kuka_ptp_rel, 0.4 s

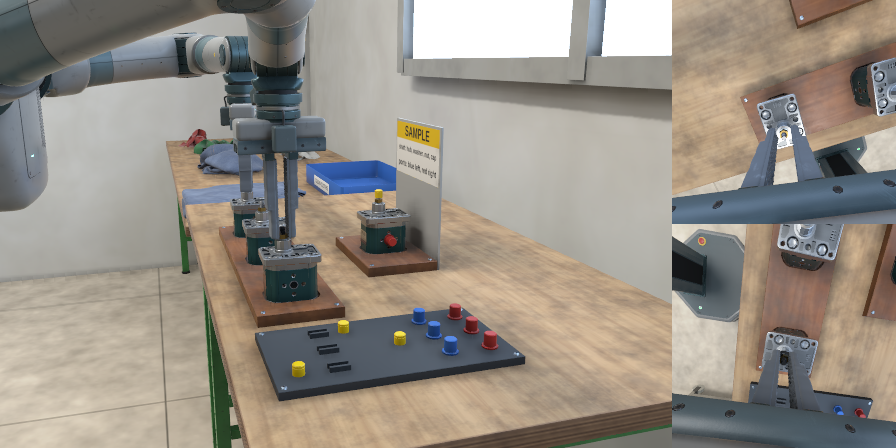R joints 111 42 -113 126 98 -74 169, 485 -187 122, 0 0 -100, 100 1 0, 13. L joints 95 45 -92 126 -87 89 -110, 485 192 122, 0 0 -100, -18 -98 0, 22. Torso joints 725. Base. Camera 310 -1114 368, 26 93 -25, 96 -27 -1

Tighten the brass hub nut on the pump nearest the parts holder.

R: PTP_REL {A1 0.06, A2 0.01, A3 0.03, A4 0.01, A5 0.08, A6 -0.04, A7 -0.01}
R: GRIP(0.0)
L: PTP_REL {A1 -0.30, A2 0.02, A3 0.50, A4 0.14, A5 0.01, A6 0.37, A7 -15.34}
L: GRIP(4.4)
